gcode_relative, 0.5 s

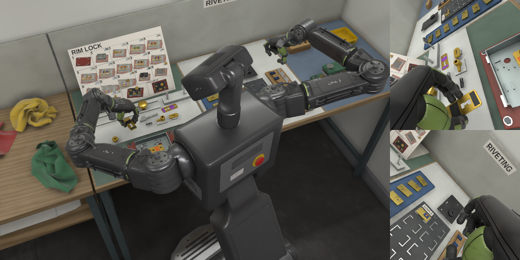R 299 -488 1098, 0 1 -100, 100 -1 0, 22, tips 16 21 107, 16 73 108, 6 43 74, -10 40 66, -22 39 60. L 539 80 900, -2 -4 -100, 4 100 -4, 25, tips 15 -24 124, 24 -64 126, 7 -64 126, -10 -43 56, -22 -41 51. Base. Camera -542 517 2169, 53 -38 -76, -60 -80 -2

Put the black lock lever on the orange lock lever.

T1 G91 G1 X0.0 Y0.0 Z0.0 A0.0 B0.0 C0.0 S22.7
T2 G91 G1 X-50.4 Y-7.9 Z-0.8 A-0.1 B0.2 C-36.0 S10.0
T2 M100 (thumb) 1.4 0.6 -0.2
